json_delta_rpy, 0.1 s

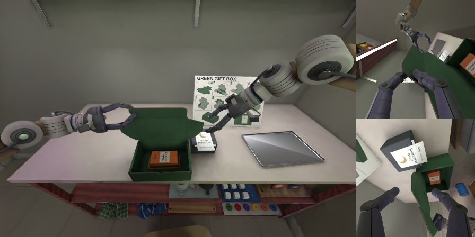R 437 -171 1015, 26 53 -80, -90 44 0, 70, tips 0 -44 146, 0 43 147. L 458 117 1059, 12 -99 1, -41 -6 -91, 1, tips 0 1 144, 0 -16 148. Base. Head -6 40. Camera 109 -9 1323, 76 -8 -64, -11 -99 0

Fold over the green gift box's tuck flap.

{"right": {"position": {"x": 5.2, "y": 5.6, "z": -8.4}, "rotation": {"roll": 0.5, "pitch": 0.3, "yaw": 0.2}, "grip": 0.56}, "left": {"position": {"x": -0.5, "y": 0.0, "z": -4.3}, "rotation": {"roll": 0.8, "pitch": -5.6, "yaw": 0.0}, "grip": 0.00}}
